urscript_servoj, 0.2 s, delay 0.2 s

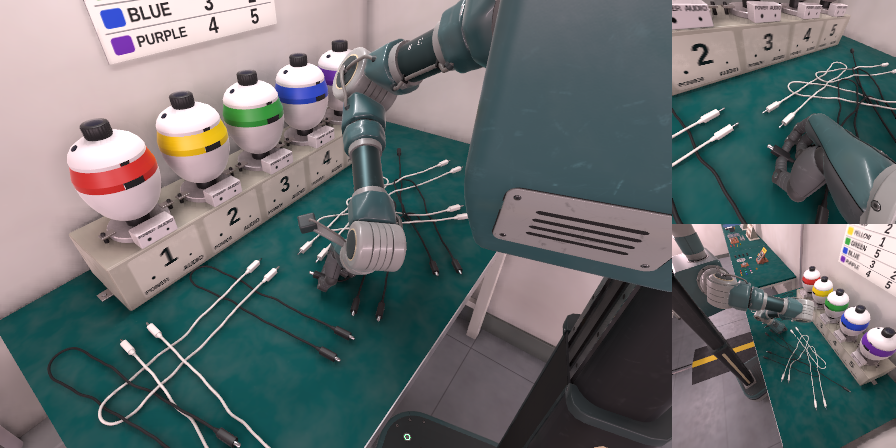R joints 62 26 -128 122 -158 104 21, 338 -92 3, 40 21 -89, 27 -96 -10, 1, tips 19 34 107, 19 55 108, 6 46 62, -10 43 56, -22 42 51. Torso joints 775. Base. Camera 101 340 538, 33 -71 -62, -91 -40 -3
servoj([1.0829, 0.4603, -2.2309, 2.1236, -2.7541, 1.8126, 0.3621])
rq_move(252)
set_thumb([0.019, 0.034, 0.107])
set_index([0.019, 0.055, 0.108])
set_middle([0.006, 0.046, 0.062])
set_ring([-0.010, 0.043, 0.056])
set_little([-0.022, 0.042, 0.051])
set_torso([0.775])
set_base([0.000, 0.000, 0.0000])

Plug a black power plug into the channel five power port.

servoj([1.0729, 0.4560, -2.2357, 2.1014, -2.7623, 1.7985, 0.3628])
rq_move(255)
set_thumb([0.021, 0.046, 0.102])
set_index([0.021, 0.044, 0.102])
set_little([-0.022, 0.042, 0.050])
